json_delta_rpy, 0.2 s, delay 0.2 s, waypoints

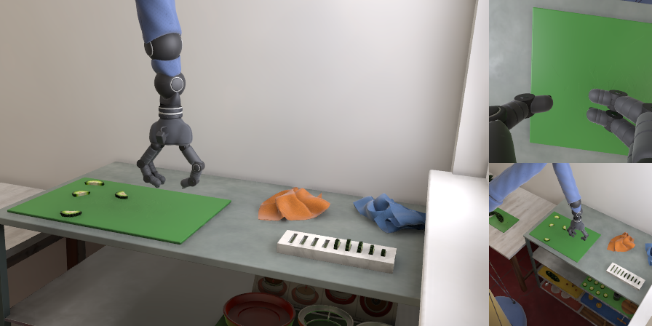R 131 -860 91, -2 -2 -100, 73 69 -3, 49, tips 0 -37 160, 15 35 161, -15 35 161. Base. Camera -1106 -301 515, 82 -51 -26, -52 -85 5

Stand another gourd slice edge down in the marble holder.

{"arm": {"position": {"x": 72.0, "y": 46.5, "z": -6.4}, "rotation": {"roll": 1.7, "pitch": -1.4, "yaw": -27.4}, "thumb": {"thumb_x": 0.0, "thumb_y": 0.1, "thumb_z": -0.7}, "index": {"index_x": 0.0, "index_y": 0.2, "index_z": 0.1}, "middle": {"middle_x": 0.0, "middle_y": 0.3, "middle_z": 0.1}}, "base": {"forward": -1.2, "left": 0.3, "turn_left": 0.0}}
